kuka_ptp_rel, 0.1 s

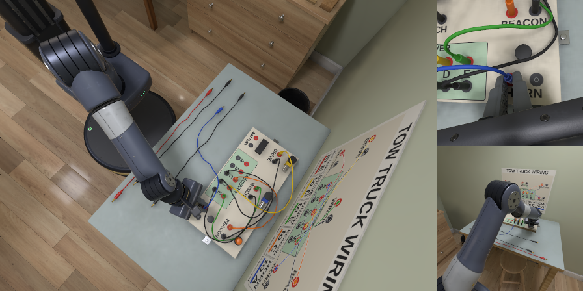R joints 19 47 69 30 38 -54, 685 -142 46, 54 14 -83, 26 -97 0, 10. Torso joints 384. Base. Camera 708 -175 831, -13 29 -95, 80 59 7

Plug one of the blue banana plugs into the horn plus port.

GRIP(0.2)
